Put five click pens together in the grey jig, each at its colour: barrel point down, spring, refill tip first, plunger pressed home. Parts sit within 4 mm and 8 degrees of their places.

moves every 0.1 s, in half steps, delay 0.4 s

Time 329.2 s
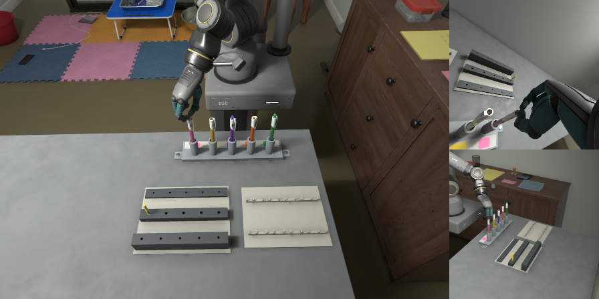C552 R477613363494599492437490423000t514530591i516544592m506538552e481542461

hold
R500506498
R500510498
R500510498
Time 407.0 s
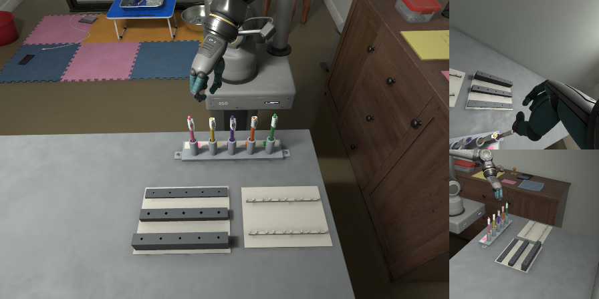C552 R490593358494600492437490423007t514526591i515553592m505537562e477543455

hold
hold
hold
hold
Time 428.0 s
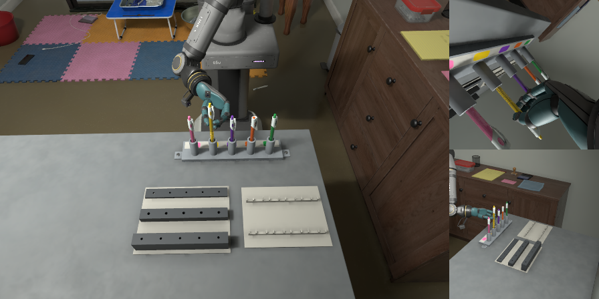C552 R491620364486499401599507486006t513529605i520548605m505547605e511558451

R500512500
hold
hold
hold
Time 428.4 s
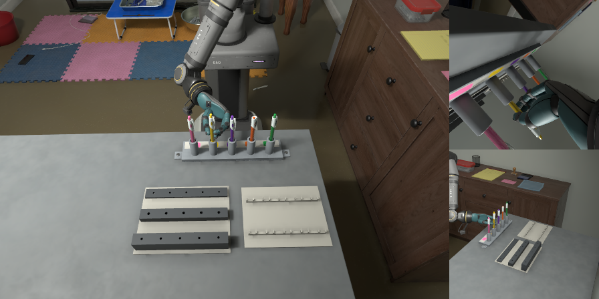C552 R491628364486499401599507486006t512529605i520548605m506547605e511563447

hold
hold
hold
R498500500t500505499m499497499
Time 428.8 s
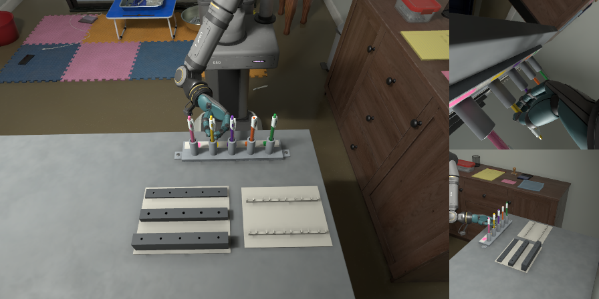C552 R491629364486499401599507486006t512529605i520548605m506547605e511564446

Rt500501500i500499500m500499500
Rt500499500i500501500m500501500
Rt500499500i500502500m500501500
Rt500498500i500502500m500502500
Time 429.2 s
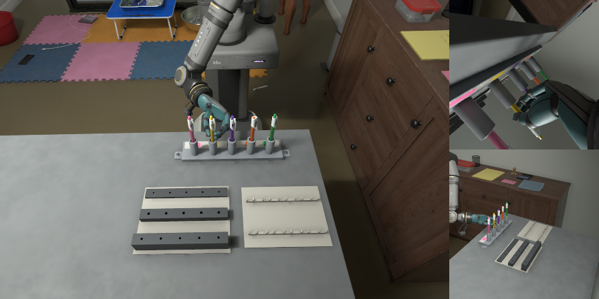C552 R491629364486499401599507486006t512529605i520548605m506547605e511564446

Rt500498500i500503500m500503500
Rt500494500i500506500m500508500
Rt500496500
Rm500505500
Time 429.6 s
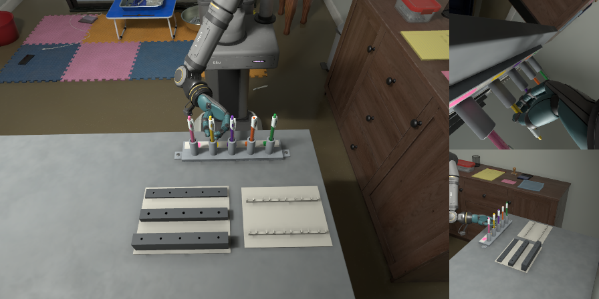C552 R491629364486499401599507486009t513527605i520549605m506548606e511564446

hold
hold
hold
hold
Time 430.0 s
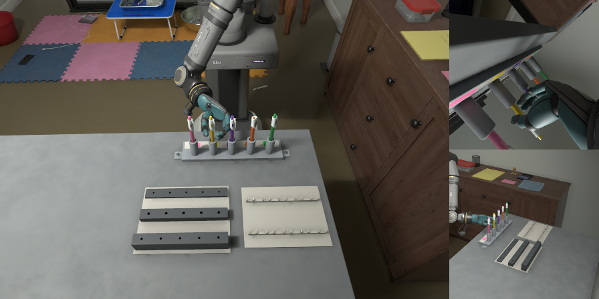C552 R491629364486499401599507486019t512523605i520555605m506555606e511564446

hold
R501500504
R502500518
R504500534
R511498549e514484512
R523498553500500498500
R552500542499500496500
R576500522499500494500
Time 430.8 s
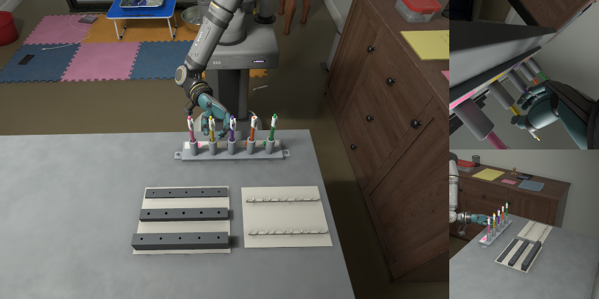C552 R491629366486499401599507486020t512523605i520555605m506556606e511564447

R594500506501500492500
R596498497501500492500
R584498497501498492500
R564500498
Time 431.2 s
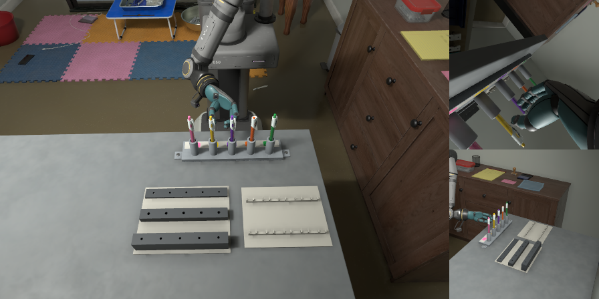C552 R497629375486499401599506486020t512523605i520555605m506556606e514561449

R536500497
R516500498
hold
hold
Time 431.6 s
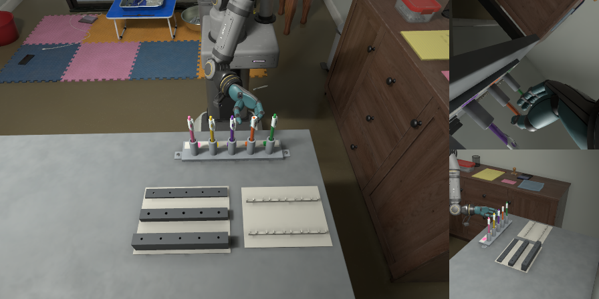C552 R514629375486500401599501486020t512523605i520555605m506556606e519558454

R497498496
R496498482
R494498467
R492500453
R491500451500502498500
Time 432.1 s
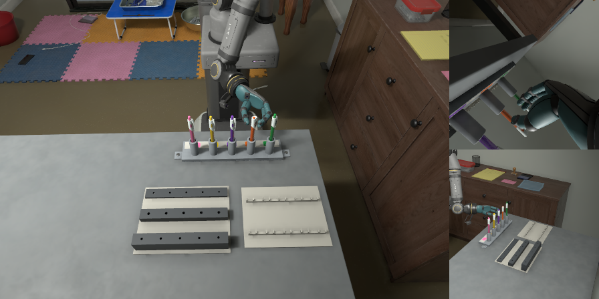C552 R517629374486500401599501486020t512523605i520556605m506556606e521557455

R493500465
R498498482
R499498494500500500500
hold
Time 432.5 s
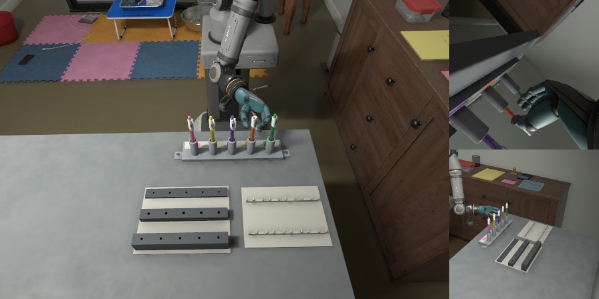C552 R516629369486500401599501486020t512523605i520555605m506556606e520559453

hold
R498500500t500506500i500497500m500496500
Rt500508500i500494500m500494500
hold
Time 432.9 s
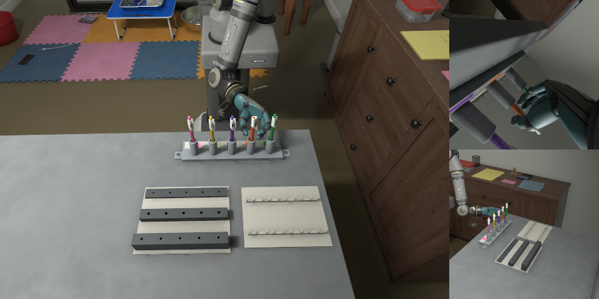C552 R516629365486500401599500486020t512523605i520555605m506556606e520560451

Rt500507500i500494500m500494500
Rt500502500i500494500m500494500
Rt500501499i500494499m500496499
Rt501507498i499498499
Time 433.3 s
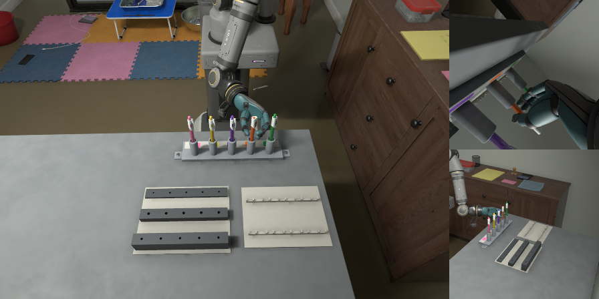C552 R516629365486500401599500486012t513528605i520552606m506552606e520561451

Rt501513496i499498498m499498498
R498498500i499499499
R498490500i499497499m499497499
R500482500t501509497i499496499m500495498
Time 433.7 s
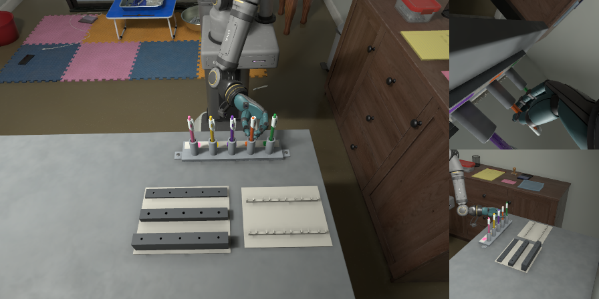C552 R516629365486500401599500486007t512528606i521547606m506547606e520561451

R500476500
R500476500
hold
R498492500
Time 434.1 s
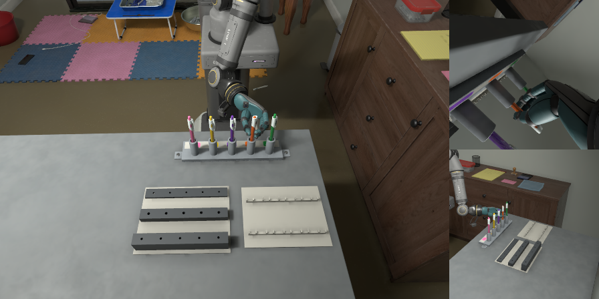C552 R516628365486500401599500486006t512531605i520549606m505549606e520560452

hold
hold
hold
R500474498
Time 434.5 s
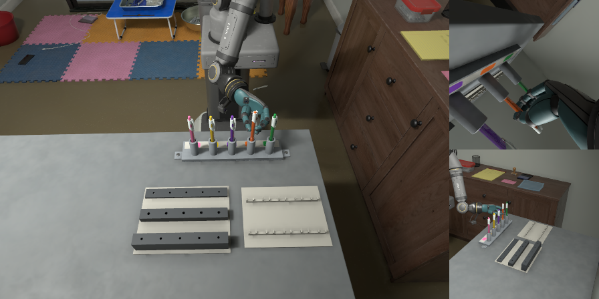C552 R516624365486500401599500486005t512531605i520549606m506549606e519557454

R500450498
R498432500
R498434502
R499446508
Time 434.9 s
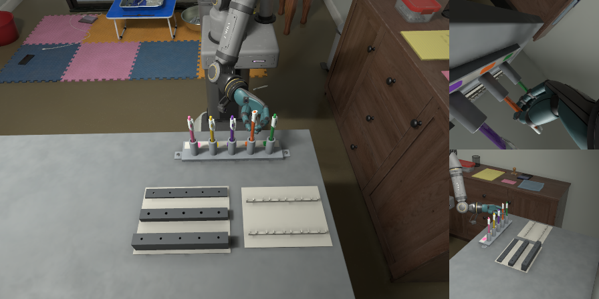C552 R516624365486500401599500486005t512531605i520549606m506549606e519557454

R498462516
R497480535
R498494547
R500510544
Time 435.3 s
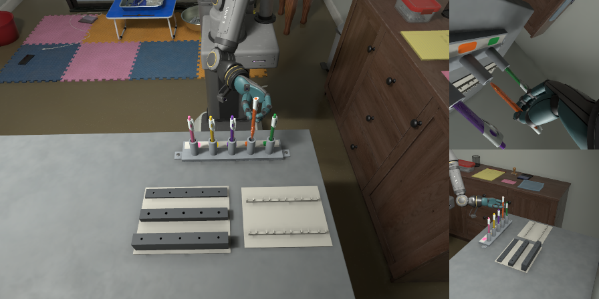C552 R516613365486500401599500486005t512531605i520549606m506549606e517551460

R498518533
R498516516
hold
hold
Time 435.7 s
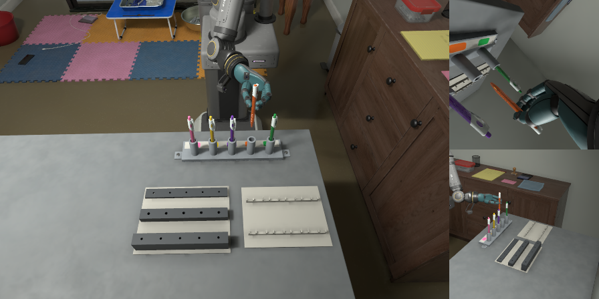C552 R516610371486500401599500486005t512531605i520549606m506549606e515546466

hold
R500506500505500536500
R500514500510500573500e508480543
R498528500514498603500e513478551
